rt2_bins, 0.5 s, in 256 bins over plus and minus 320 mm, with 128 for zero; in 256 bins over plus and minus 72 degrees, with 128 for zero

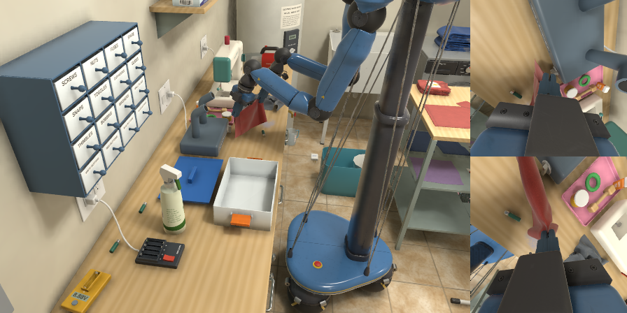R 430 -144 138, 39 9 -92, 80 -53 29, 3. L 521 15 139, 32 -5 -95, 80 -53 29, 2. Base. Camera 271 1453 884, 14 -82 -55, -99 -17 0

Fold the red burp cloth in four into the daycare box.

0 148 145 145 114 127 165 255 122 154 145 110 129 163 252 128 128 128
